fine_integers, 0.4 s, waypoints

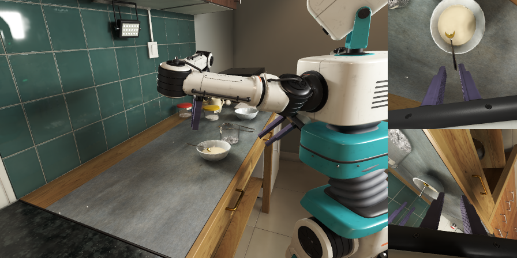R 260 162 86, 18 79 -59, -91 -9 -41, 36. L 397 401 141, 3 18 -98, -98 18 0, 28. Camera -477 681 456, 90 -28 -34, -32 -94 -6
25969,16214,8603,-17977,13275,4524,3550,39683,40079,14084,-19208,22983,1814,2793

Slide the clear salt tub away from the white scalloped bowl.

25980,16231,8603,-17981,13280,4524,3550,39785,39810,14138,-19001,23142,1794,2793
